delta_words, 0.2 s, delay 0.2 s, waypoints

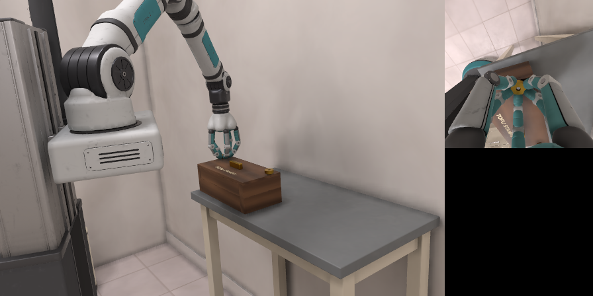R -21 350 1342, 0 100 -1, 77 0 -63, 19, tips 0 -20 145, 18 1 145, 10 14 144, -11 12 145, -17 -6 145. Base. Camera 463, -2 24 97, 100 8 0

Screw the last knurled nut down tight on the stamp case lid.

R left 1 cw 1 open 4t500497499i501500500m501501500r499500500l499500499 B500500500
